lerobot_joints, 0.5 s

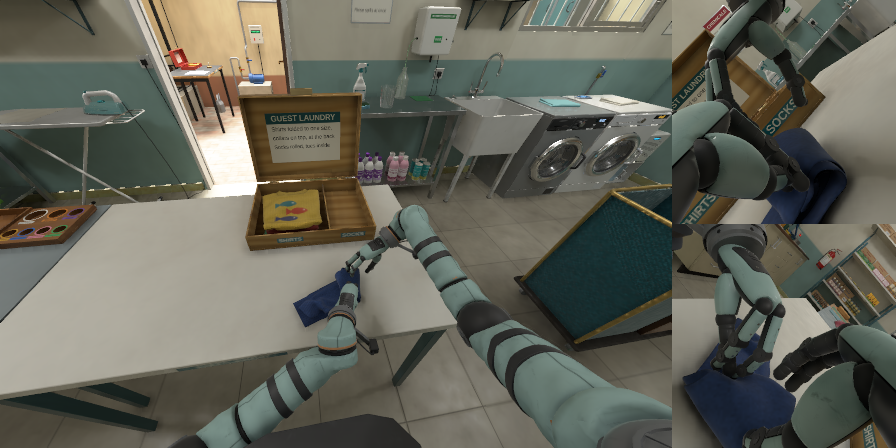R joints 43 22 -8 64 125 -123 -43, 496 -147 871, -8 31 -95, -23 92 32, 44, tips 12 11 104, 18 68 105, 3 68 105. L joints 24 0 -55 90 -23 -63 76, 449 -115 832, 50 -17 -85, -81 26 -53, 0, tips 11 -44 102, 17 -32 101, 3 -44 106. Torso joints 276. Base. Head -9 37. Camera 127 -14 1409, 73 -12 -68, -15 -99 1
{"right_j1.pos": 42.5, "right_j2.pos": 22.3, "right_j3.pos": -7.6, "right_j4.pos": 64.4, "right_j5.pos": 124.8, "right_j6.pos": -122.7, "right_j7.pos": -42.7, "right_grip.pos": 54, "right_thumb_x.pos": 12.5, "right_thumb_y.pos": 11.3, "right_thumb_z.pos": 104.5, "right_index_x.pos": 18.1, "right_index_y.pos": 67.5, "right_index_z.pos": 105.4, "right_middle_x.pos": 3.3, "right_middle_y.pos": 67.5, "right_middle_z.pos": 105.5, "left_j1.pos": 23.7, "left_j2.pos": -0.5, "left_j3.pos": -54.6, "left_j4.pos": 90.2, "left_j5.pos": -23.1, "left_j6.pos": -62.9, "left_j7.pos": 76.5, "left_grip.pos": 0, "left_thumb_x.pos": 10.7, "left_thumb_y.pos": -44.0, "left_thumb_z.pos": 102.2, "left_index_x.pos": 16.8, "left_index_y.pos": -32.3, "left_index_z.pos": 101.3, "left_middle_x.pos": 3.4, "left_middle_y.pos": -43.5, "left_middle_z.pos": 106.2, "t1.pos": 275.5, "forward.pos": 0.0, "left.pos": 0.0, "turn_left.pos": 0.0, "pan.pos": -8.7, "tilt.pos": 37.3}

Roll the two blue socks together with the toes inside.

{"right_j1.pos": 42.3, "right_j2.pos": 21.7, "right_j3.pos": -7.5, "right_j4.pos": 63.5, "right_j5.pos": 123.8, "right_j6.pos": -122.1, "right_j7.pos": -43.9, "right_grip.pos": 52, "right_thumb_x.pos": 12.5, "right_thumb_y.pos": 12.3, "right_thumb_z.pos": 104.5, "right_index_x.pos": 18.0, "right_index_y.pos": 66.8, "right_index_z.pos": 105.4, "right_middle_x.pos": 3.3, "right_middle_y.pos": 67.2, "right_middle_z.pos": 105.4, "left_j1.pos": 23.7, "left_j2.pos": -0.5, "left_j3.pos": -54.6, "left_j4.pos": 90.1, "left_j5.pos": -23.1, "left_j6.pos": -62.9, "left_j7.pos": 76.5, "left_grip.pos": 0, "left_thumb_x.pos": 19.2, "left_thumb_y.pos": -76.7, "left_thumb_z.pos": 77.4, "left_index_x.pos": 13.8, "left_index_y.pos": -12.7, "left_index_z.pos": 86.5, "left_middle_x.pos": 4.1, "left_middle_y.pos": -26.8, "left_middle_z.pos": 96.6, "t1.pos": 275.5, "forward.pos": -0.1, "left.pos": 0.0, "turn_left.pos": 0.0, "pan.pos": -8.7, "tilt.pos": 37.3}
